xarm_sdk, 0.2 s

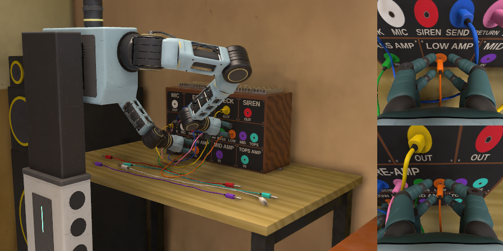R 563 -138 156, 94 0 -33, 0 -100 0, 20, tips 19 -22 131, 19 15 131, -19 15 131, -19 -16 131. L 563 50 62, 94 1 -33, 0 -100 0, 20, tips 19 21 131, 19 -15 131, -19 -16 131, -19 16 131. Base. Camera -915 -1268 511, 73 66 -18, 67 -75 0
right.set_servo_cartesian([562.7, -138.1, 156.0, -179.6, -70.7, -0.2])
right.set_gripper_position(156)
right.move_thumb(18.6, -21.5, 131.2)
right.move_index(18.6, 15.1, 131.0)
right.move_middle(-18.6, 15.4, 131.0)
right.move_ring(-18.6, -15.8, 131.0)
left.set_servo_cartesian([563.1, 49.7, 62.4, -179.4, -70.8, -0.3])
left.set_gripper_position(150)
left.move_thumb(18.6, 21.4, 130.6)
left.move_index(18.6, -14.5, 130.9)
left.move_middle(-18.6, -16.2, 130.7)
left.move_ring(-18.6, 15.9, 130.7)
base.move(0.0, 0.0, 0.0)

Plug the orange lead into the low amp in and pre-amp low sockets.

right.set_servo_cartesian([560.2, -138.4, 155.6, -179.4, -72.0, -0.4])
right.set_gripper_position(90)
right.move_thumb(18.6, -16.5, 131.1)
right.move_index(18.6, 10.2, 131.0)
right.move_middle(-18.6, 10.5, 131.0)
right.move_ring(-18.6, -10.9, 131.0)
left.set_servo_cartesian([560.5, 49.6, 62.5, -179.9, -71.8, 0.2])
left.set_gripper_position(92)
left.move_thumb(18.6, 17.4, 131.2)
left.move_index(18.6, -10.1, 131.0)
left.move_middle(-18.6, -12.3, 130.7)
left.move_ring(-18.6, 12.0, 130.8)
